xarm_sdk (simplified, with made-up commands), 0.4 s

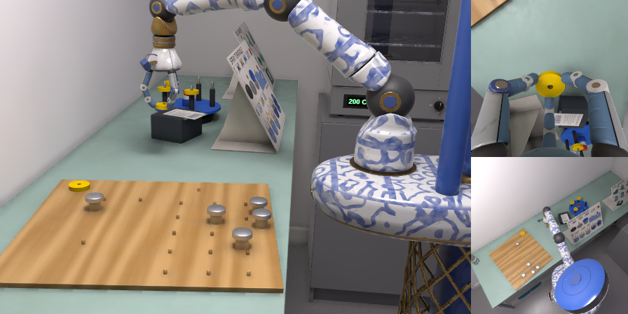R 635 -125 170, 0 1 -100, 67 -74 0, 42, tips 0 -28 146, 25 15 147, -26 15 146. Base. Camera 262 1373 530, 11 -94 -32, -99 -12 2
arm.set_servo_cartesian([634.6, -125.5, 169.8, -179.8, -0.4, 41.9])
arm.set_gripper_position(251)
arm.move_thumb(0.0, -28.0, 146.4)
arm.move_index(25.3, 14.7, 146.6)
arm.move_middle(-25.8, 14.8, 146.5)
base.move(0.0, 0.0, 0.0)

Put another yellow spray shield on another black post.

arm.set_servo_cartesian([622.2, -220.8, 197.2, -179.9, -0.2, 41.9])
arm.set_gripper_position(164)
arm.move_thumb(0.0, -21.3, 144.1)
arm.move_index(15.7, 8.9, 143.2)
arm.move_middle(-17.3, 10.2, 143.8)
base.move(0.0, 0.1, 0.0)
